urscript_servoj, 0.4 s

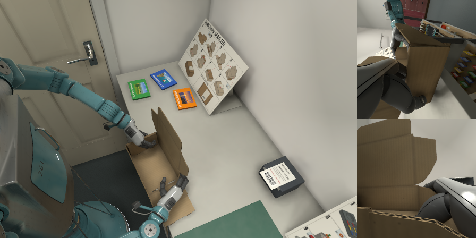R joints 6 8 -11 75 108 -30 -58, 493 -79 874, 31 81 -50, 88 -5 47, 53, tips 32 20 123, 21 90 125, 4 85 126. L joints 28 42 -58 108 25 -35 -34, 463 119 895, 66 8 -75, -12 99 -1, 17, tips 15 -33 123, 21 -67 125, 5 -63 126. Torso joints 401. Base. Camera 355 -442 1781, 24 56 -79, 93 -37 2
servoj([0.1118, 0.1374, -0.1950, 1.3157, 1.8877, -0.5171, -1.0102]) # right
rq_move(115) # right
set_thumb([0.032, 0.020, 0.123]) # right
set_index([0.021, 0.090, 0.125]) # right
set_middle([0.004, 0.085, 0.126]) # right
servoj([0.4900, 0.7266, -1.0061, 1.8924, 0.4375, -0.6087, -0.5888]) # left
rq_move(209) # left
set_thumb([0.015, -0.033, 0.123]) # left
set_index([0.021, -0.067, 0.125]) # left
set_middle([0.005, -0.063, 0.126]) # left
set_torso([0.401])
set_base([0.000, 0.000, 0.0000])

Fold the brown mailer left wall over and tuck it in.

servoj([0.1089, 0.1050, -0.1725, 1.2760, 1.8974, -0.5315, -1.0932]) # right
rq_move(86) # right
set_thumb([0.015, 0.008, 0.124]) # right
set_index([0.021, 0.086, 0.125]) # right
set_middle([0.004, 0.085, 0.125]) # right
servoj([0.4351, 0.7530, -0.9731, 1.8828, 0.4098, -0.4778, -0.5757]) # left
rq_move(251) # left
set_thumb([0.017, -0.044, 0.120]) # left
set_index([0.020, -0.054, 0.121]) # left
set_middle([0.005, -0.053, 0.122]) # left
